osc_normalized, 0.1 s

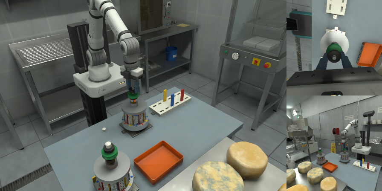R 548 -62 249, -1 0 -100, 98 20 -1, 38. Base. Camera 1273 -574 777, -66 52 -54, 64 77 -4

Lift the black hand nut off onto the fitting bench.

[0.002, -0.003, 0.004, 0.004, 0.002, 0.333, 0.47, 0.000, 0.000, 0.000]
